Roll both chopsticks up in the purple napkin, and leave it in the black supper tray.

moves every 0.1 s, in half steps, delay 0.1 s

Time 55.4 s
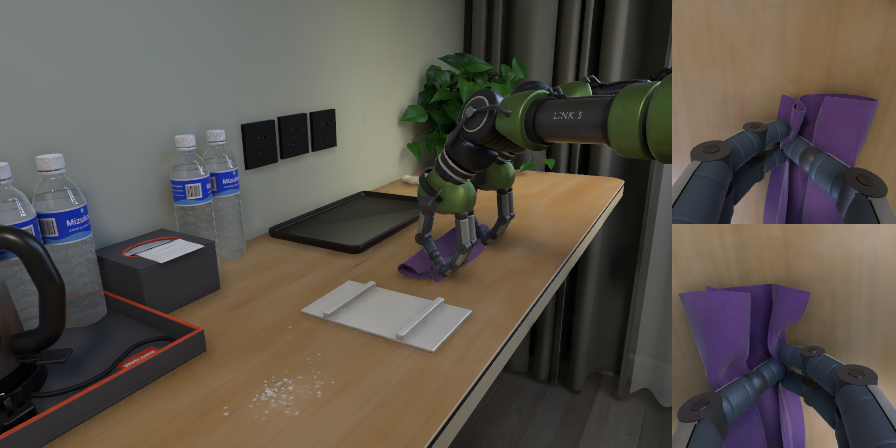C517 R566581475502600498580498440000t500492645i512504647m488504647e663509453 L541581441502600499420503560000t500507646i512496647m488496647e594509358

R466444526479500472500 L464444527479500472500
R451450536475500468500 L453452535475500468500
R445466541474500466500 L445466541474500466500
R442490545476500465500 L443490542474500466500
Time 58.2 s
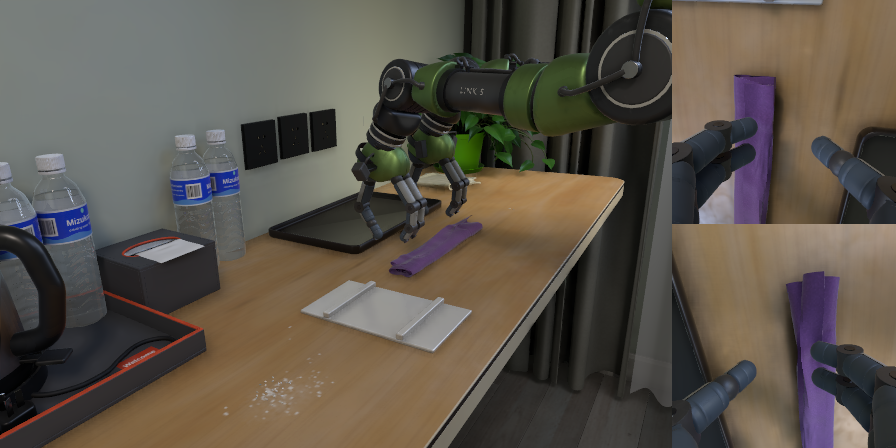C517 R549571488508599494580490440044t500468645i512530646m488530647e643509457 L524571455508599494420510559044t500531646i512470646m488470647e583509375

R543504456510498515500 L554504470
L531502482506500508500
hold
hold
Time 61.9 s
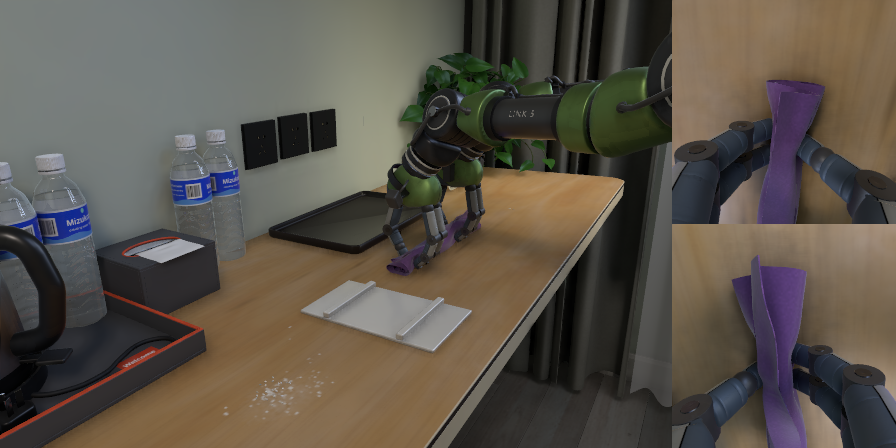C517 R554581482500600499580499440009t500482647i512509648m488509648e651509455 L530581452501600500420501560012t500515646i512486648m488487647e588509369

Rt500511497i500493497m500493497
L501506497t500491497
R502502499 L501502497
R502496499 L499494498501500502500m500506498
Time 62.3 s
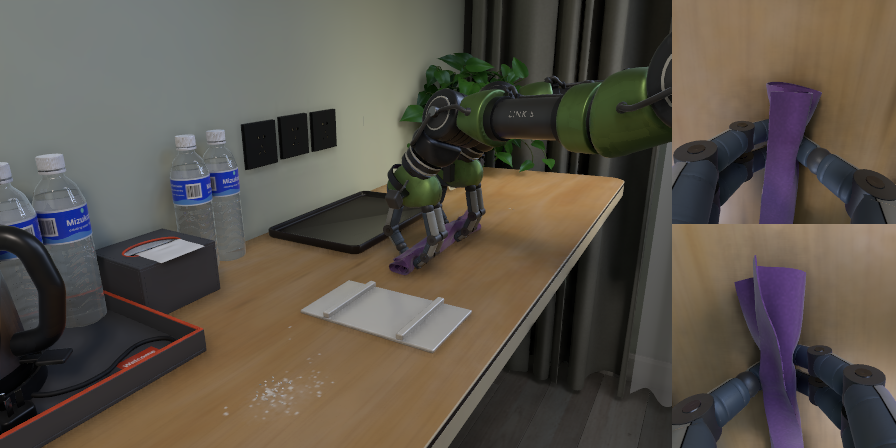C517 R554581482500600499580499440005t500486646i512509647m488509647e651509455 L530581452501600500420501560007t500512645i512488647m488488647e588509369

R501484502503500501500t500508497i500492497m500493497 L500482500t500493498i500506498
R497470504 L496470502m500506498
R493456508 L494456505
R484446513 L488446508
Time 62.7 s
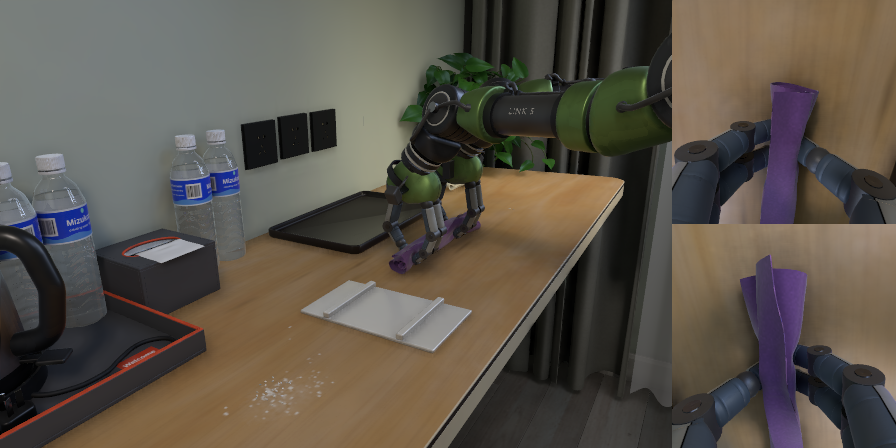C517 R553577483500600500580500440005t500486646i512509647m488508647e651509455 L529577452500600500420500560007t500512645i512488647m488488647e588509368

R481450516 L488450508
R486466512 L491466505
L495484503
Ri500493497
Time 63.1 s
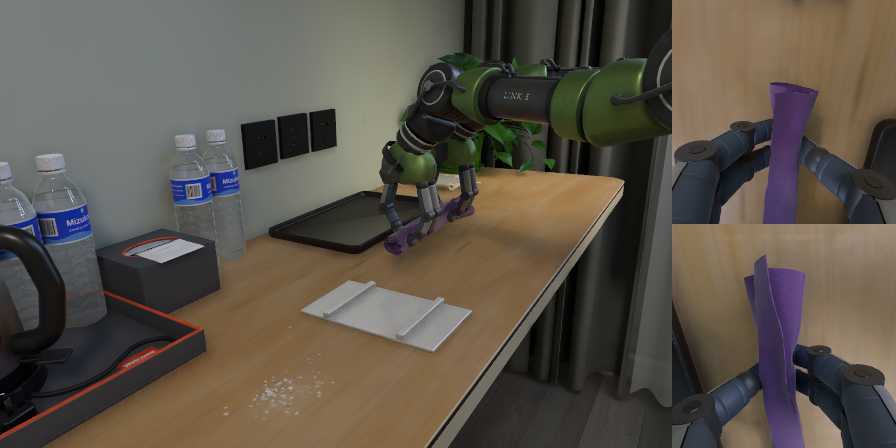C517 R551571485500600500580500440005t500486646i512508647m488509647e649509456 L528571453500600500420500560006t500512645i512488647m488489646e587509369

hold
hold
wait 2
R484480526 L484480526
R467464555 L466464553
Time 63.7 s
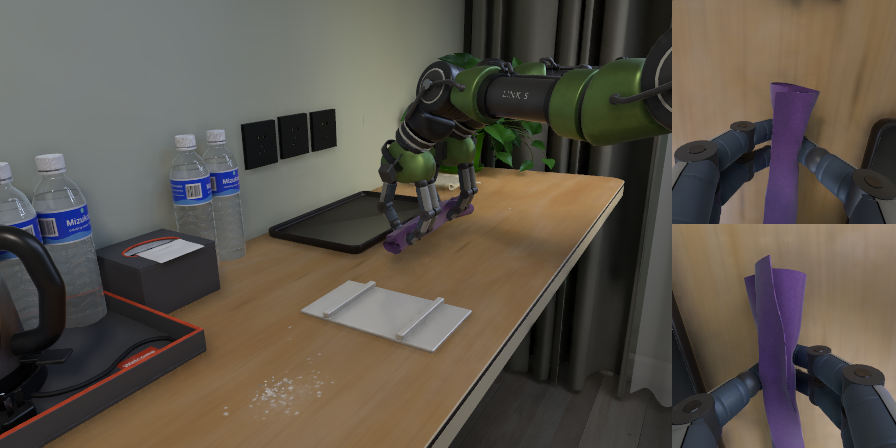C517 R551571485500600500580500440005t500486646i512508647m488509647e649509456 L528571453500600500420500560006t500512645i512488647m488489646e587509370

R454458582 L453456580
R449468595 L449466593
R452486609 L451484608
R453502620500498500500 L455502619
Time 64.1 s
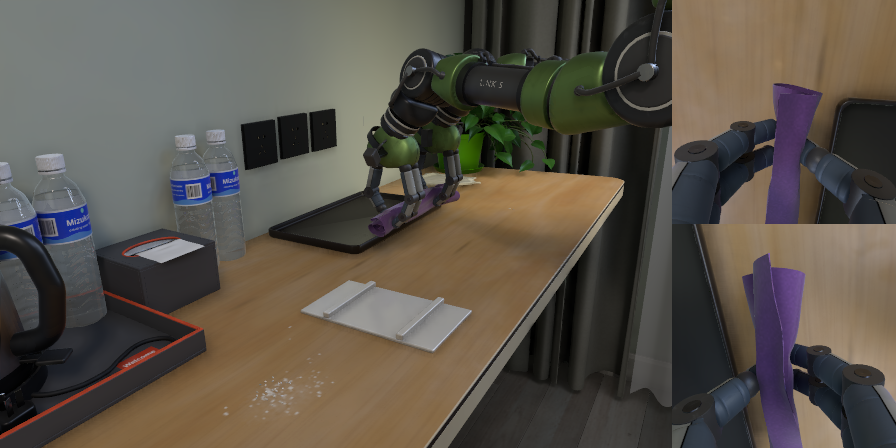C517 R544566497500600500580500440005t500486646i512508647m488509647e638508460 L520566466500600500420500560006t500512645i512488647m488489646e578507384

R456518621 L456518621
R455530615 L455530615
R452542591 L452542591
R453548566 L450550565
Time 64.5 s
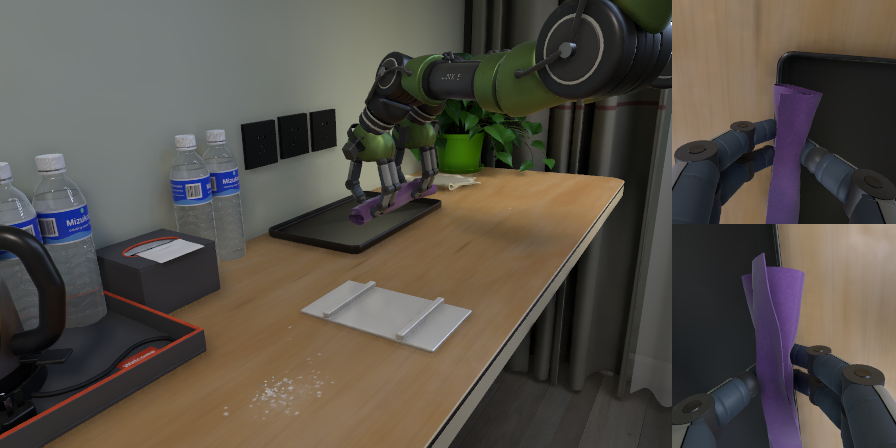C517 R536569516501600500580499440005t500486646i512508647m488509647e626504469 L513569485500600499420501560006t500512645i512488647m488489646e568499402

R460546540 L457548540
R470536524 L469538522
R481522512 L481524512
R490512507 L491514505
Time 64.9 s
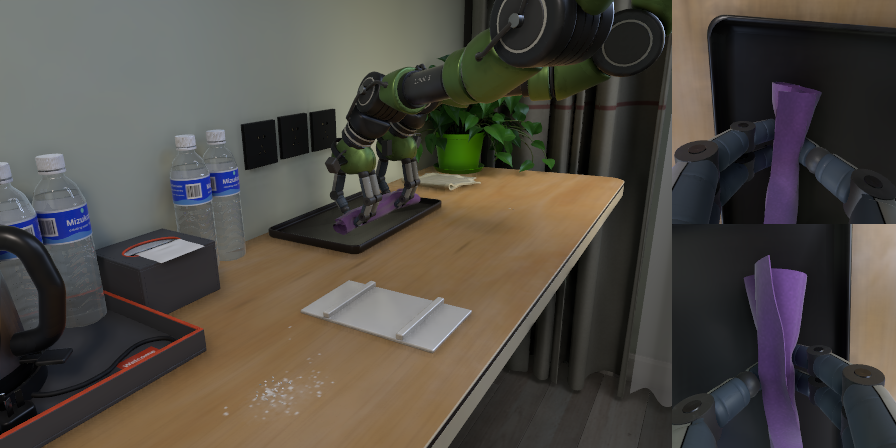C517 R529576523500600500580499440005t500486646i512508647m488509647e618500474 L506576492500600499420501560006t500512645i512488647m488489646e562493412

R496504504t500504498i500498498m500498498 L496504502t500498498i500502499m500502499
Rt500497499i500506499m500506499 L498500501t500505500i500496500m500495500
Rt500492499i500512499m500512499 Lt500510500i500492500m500491500
R499498498t500491500i500512500m500512500 Lt500510500i500491499m500491500
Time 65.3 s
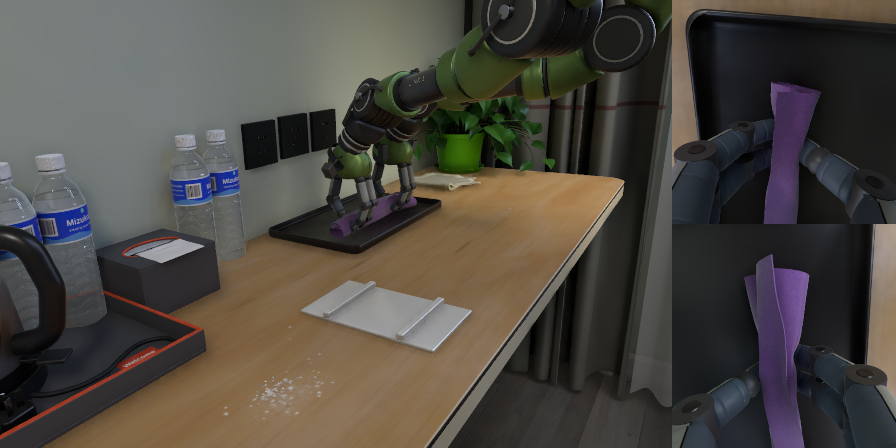C517 R528577524500600500580500440009t500485645i512511646m488511646e616499475 L505577493500600500420500560011t500514645i512486647m488487646e561492413

Li500494500
Rt500498500i500504500m500503500 Lt500502500
Ri500501500m500501500
hold
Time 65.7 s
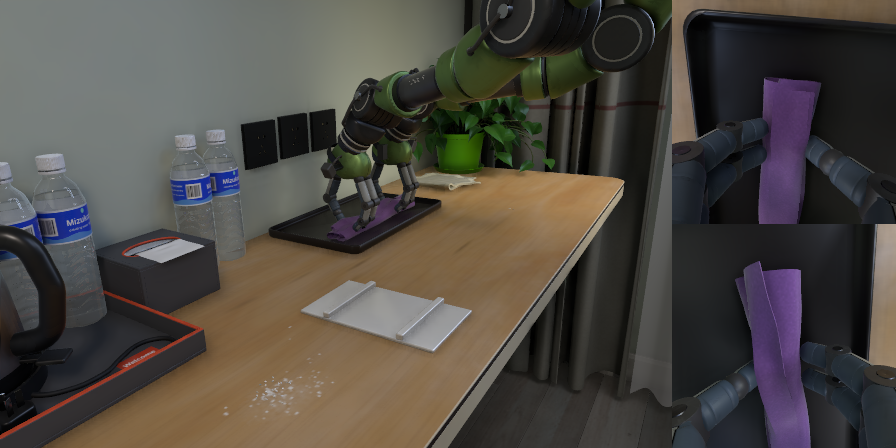C517 R528577524500600500580500440026t500478645i512521647m488521647e616499475 L505577493500600500420500560026t500522645i512479647m488479646e561492413

hold
hold
hold
R501496497
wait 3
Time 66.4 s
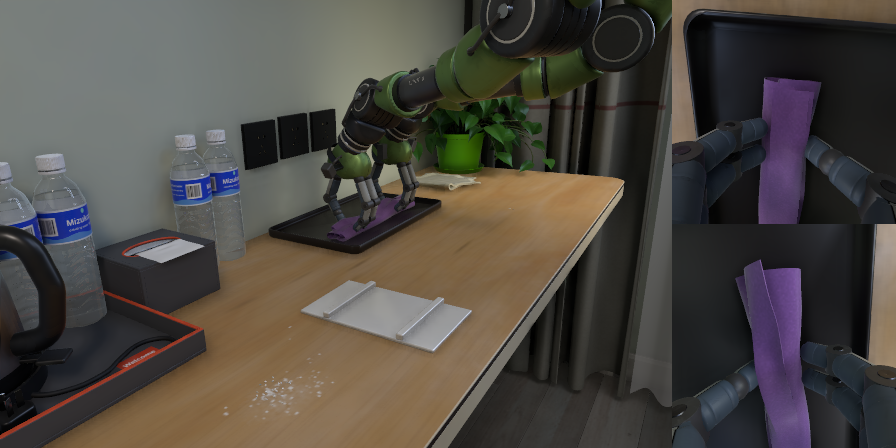C517 R528577524500600500580500440026t500478645i512521647m488521647e616499475 L505577493500600500420500560026t500522645i512479647m488479646e561492413

R502486499t500499500i500501500m500501500 L499484498t500501500i500499500m500499500
R500470500 L497470499
R505448497503500505500 L503448496504500503500
R510432493506500508500t500495500i500505500m500505500 L510432493506500508500t500504500i500496500m500496500
R521424483508500512500t500487500i500513500m500513500 L522424482508500512500t500513500i500488500m500488500
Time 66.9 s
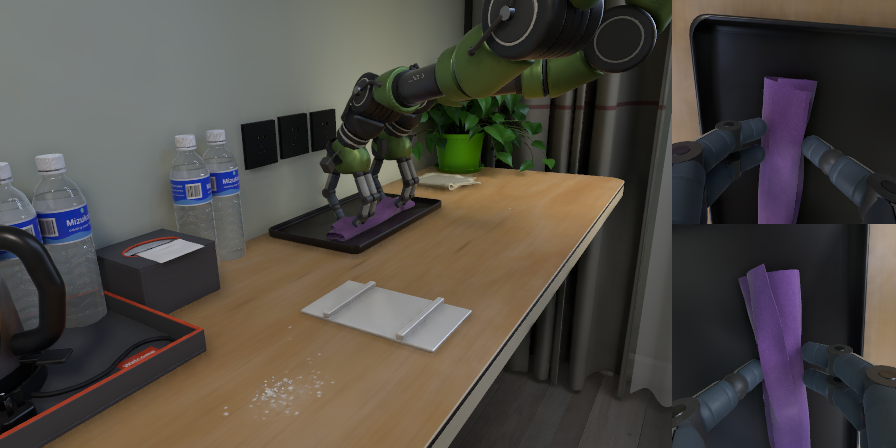C517 R528572524499600501580501440028t500477645i512522647m488522647e619501473 L505573493499600501420499560028t500523645i512478647m488478646e563494410

R530420476510500511500t500480500i500520500m500520500 L532420475509500513500t500520500i500480500m500480500
R544422467509500513500m500517500 L544422467509500513500t500517500i500483500m500483500
R554424460509500513500 L554424460509500513500
R566428449508500512500 L567428451508500512500
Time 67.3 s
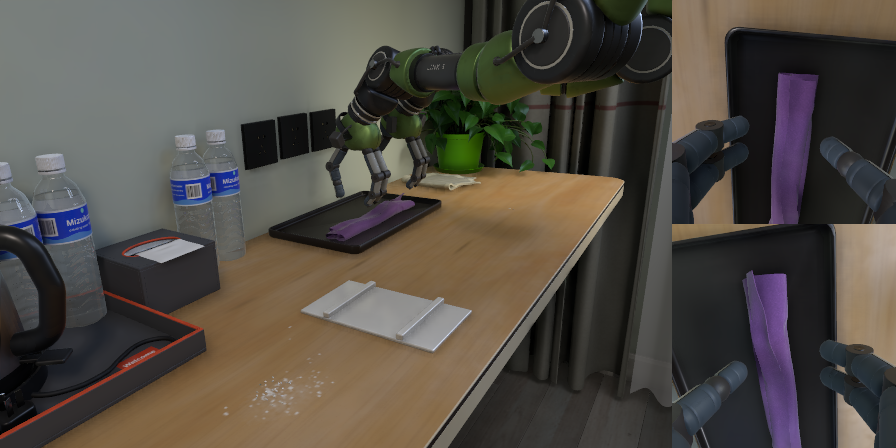C517 R533560521492600506580510441065t500458645i512540647m488540647e630505467 L509560490492600506420490559064t500542646i512460647m488460647e571501399

R571432446508500512500 L571432446508500512500
R557452458 L556452456506500508500
R532472475
R511490490 L511490490
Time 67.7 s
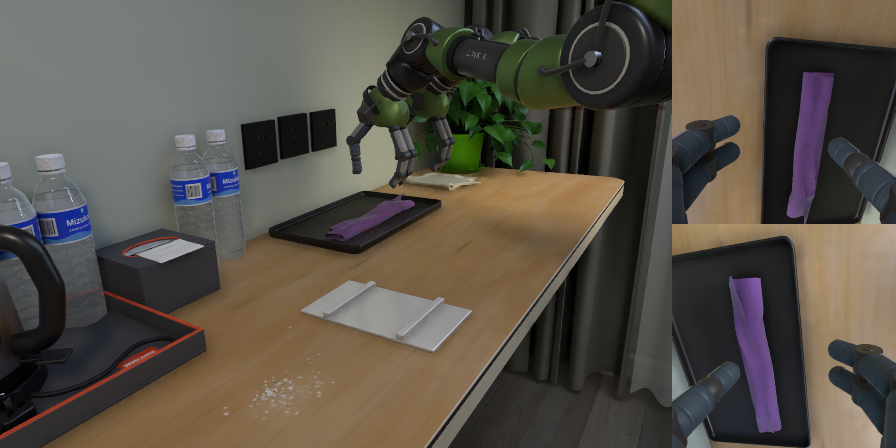C517 R543550513486599510579517441069t500456645i512542647m488543647e642508460 L519550482486598510421483559069t500544645i512458647m488458647e579506388

hold
hold
hold
hold
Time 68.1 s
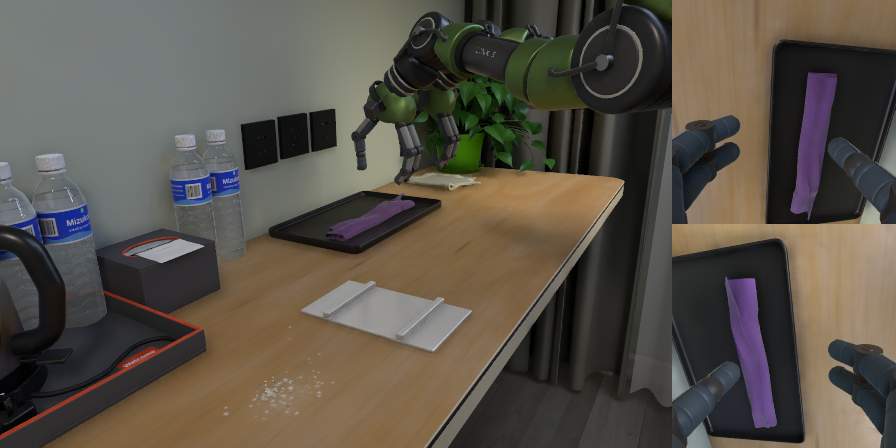C517 R543550513486599510579517441069t500456645i512542647m488543647e642508460 L520550482486599510421483559069t500544645i512458647m488458647e579506388

hold
hold
hold
hold
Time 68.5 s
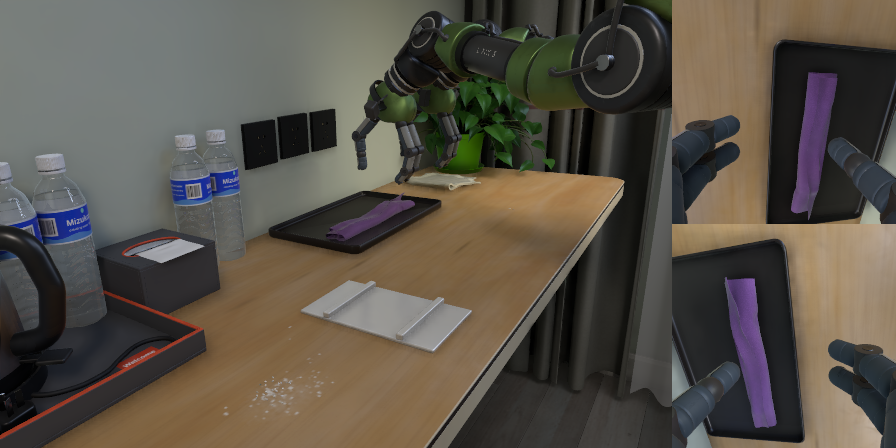C517 R543550513486599510579517441069t500456645i512542647m488543647e642508460 L520550482486598510421483559069t500544645i512458647m488458647e579506388

hold
hold
hold
hold
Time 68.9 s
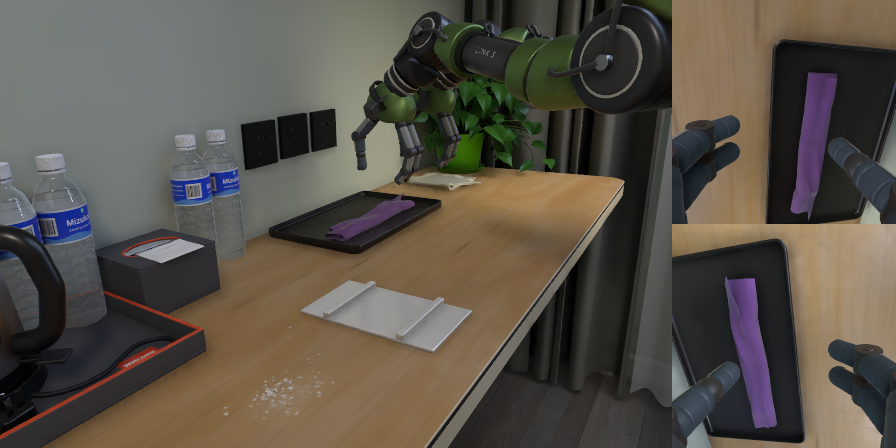C517 R543550513486599510579517441069t500456645i512542647m488543647e642508460 L520550482486598510421483559069t500544645i512458647m488458647e579506388

hold
hold
hold
hold
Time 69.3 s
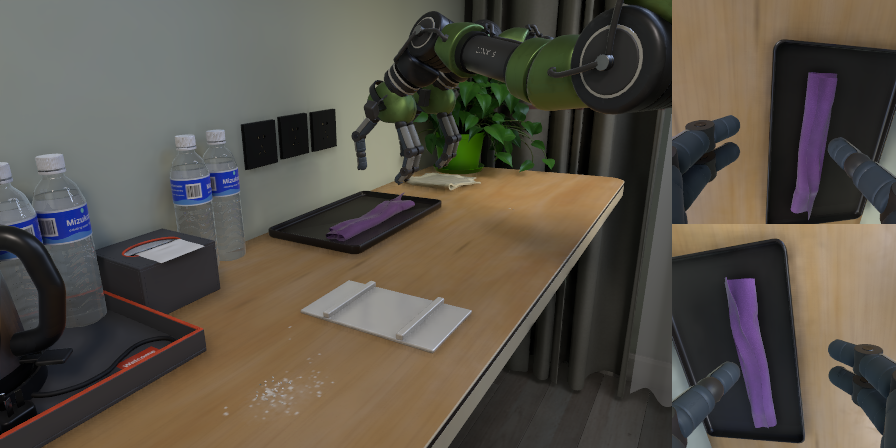C517 R543550513486599510579517441069t500456645i512542647m488543647e642508460 L520550482486598510421483559069t500544645i512458647m488458647e579506388

done
